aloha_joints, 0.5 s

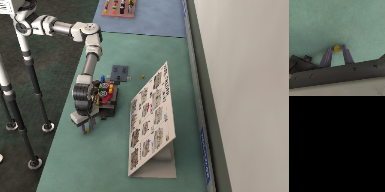R joints 12 95 97 81 85 83 -47, 611 -467 19, 2 -1 -100, -70 -71 -1, 30. Torso joints 570. Base. Camera 832 -1269 1016, 2 72 -69, 100 4 7
[0.202, 1.660, 1.696, 1.416, 1.482, 1.454, -0.826, 0.28, 0.570, 0.000, 0.000, 0.000]

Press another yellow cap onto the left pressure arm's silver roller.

[0.201, 1.657, 1.699, 1.417, 1.485, 1.450, -0.827, 0.00, 0.570, 0.000, 0.000, 0.000]
